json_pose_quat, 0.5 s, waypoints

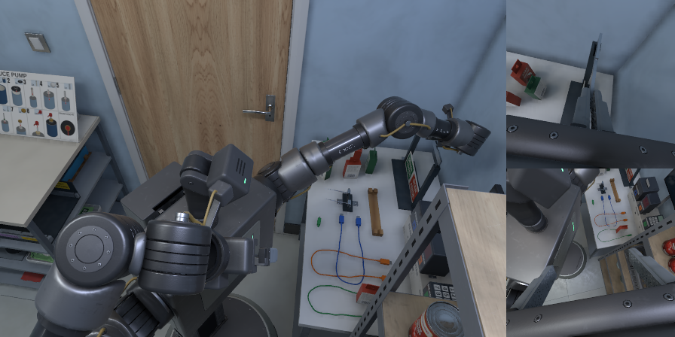R 237 -82 632, -9 54 -83, 84 49 23, 110. L 329 878 283, -37 62 -69, 86 52 0, 5. Base. Camera 446 -288 1160, -43 52 -74, 76 64 0
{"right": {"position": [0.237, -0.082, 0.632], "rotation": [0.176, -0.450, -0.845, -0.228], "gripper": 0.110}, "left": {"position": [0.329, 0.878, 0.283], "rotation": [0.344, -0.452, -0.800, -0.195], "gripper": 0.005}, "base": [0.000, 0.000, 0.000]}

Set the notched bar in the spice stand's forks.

{"right": {"position": [0.236, -0.083, 0.632]}, "left": {"position": [0.325, 0.879, 0.276], "rotation": [0.349, -0.451, -0.797, -0.198], "gripper": 0.000}, "base": [0.000, 0.000, -0.001]}
